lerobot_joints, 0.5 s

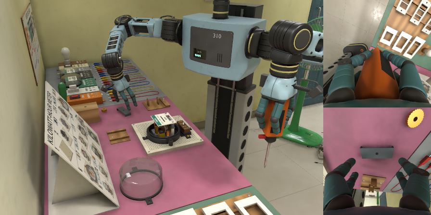R joints 102 87 -121 126 -90 83 -39, 300 -328 54, -24 6 -97, -22 -98 0, 93, tips 19 -54 131, 19 54 131, -19 54 132, -19 -54 132. L joints 101 77 -82 102 -84 107 22, 432 393 258, 0 0 -100, 100 -9 0, 19, tips 19 17 130, 19 -18 130, -19 -17 130, -19 17 130. Torso joints 676. Base. Camera 1070 581 612, -67 -59 -45, -66 75 -1
{"right_j1.pos": 101.8, "right_j2.pos": 86.7, "right_j3.pos": -121.3, "right_j4.pos": 125.8, "right_j5.pos": -89.6, "right_j6.pos": 82.6, "right_j7.pos": -39.4, "right_grip.pos": 83, "right_thumb_x.pos": 18.8, "right_thumb_y.pos": -54.3, "right_thumb_z.pos": 130.9, "right_index_x.pos": 18.6, "right_index_y.pos": 54.4, "right_index_z.pos": 131.4, "right_middle_x.pos": -18.6, "right_middle_y.pos": 54.4, "right_middle_z.pos": 131.6, "right_ring_x.pos": -18.6, "right_ring_y.pos": -54.2, "right_ring_z.pos": 131.6, "left_j1.pos": 100.6, "left_j2.pos": 76.9, "left_j3.pos": -81.8, "left_j4.pos": 102.4, "left_j5.pos": -83.7, "left_j6.pos": 107.3, "left_j7.pos": 21.7, "left_grip.pos": 17, "left_thumb_x.pos": 18.9, "left_thumb_y.pos": 17.5, "left_thumb_z.pos": 130.3, "left_index_x.pos": 18.6, "left_index_y.pos": -18.0, "left_index_z.pos": 130.2, "left_middle_x.pos": -18.6, "left_middle_y.pos": -16.9, "left_middle_z.pos": 130.4, "left_ring_x.pos": -18.6, "left_ring_y.pos": 16.8, "left_ring_z.pos": 130.5, "t1.pos": 676.5, "forward.pos": 0.0, "left.pos": 0.0, "turn_left.pos": 0.0}

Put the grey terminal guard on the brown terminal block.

{"right_j1.pos": 99.2, "right_j2.pos": 84.9, "right_j3.pos": -122.9, "right_j4.pos": 124.1, "right_j5.pos": -91.4, "right_j6.pos": 78.8, "right_j7.pos": -39.4, "right_grip.pos": 83, "right_thumb_x.pos": 18.8, "right_thumb_y.pos": -54.1, "right_thumb_z.pos": 130.9, "right_index_x.pos": 18.6, "right_index_y.pos": 54.5, "right_index_z.pos": 131.4, "right_middle_x.pos": -18.6, "right_middle_y.pos": 54.9, "right_middle_z.pos": 131.6, "right_ring_x.pos": -18.6, "right_ring_y.pos": -54.0, "right_ring_z.pos": 131.7, "left_j1.pos": 100.7, "left_j2.pos": 76.8, "left_j3.pos": -81.8, "left_j4.pos": 102.3, "left_j5.pos": -83.7, "left_j6.pos": 107.4, "left_j7.pos": 21.7, "left_grip.pos": 4, "left_thumb_x.pos": 17.5, "left_thumb_y.pos": -9.9, "left_thumb_z.pos": 115.9, "left_index_x.pos": 20.6, "left_index_y.pos": 25.0, "left_index_z.pos": 98.2, "left_middle_x.pos": -15.6, "left_middle_y.pos": 25.1, "left_middle_z.pos": 98.4, "left_ring_x.pos": -15.6, "left_ring_y.pos": -26.2, "left_ring_z.pos": 98.4, "t1.pos": 676.6, "forward.pos": 0.0, "left.pos": 0.1, "turn_left.pos": 0.0}
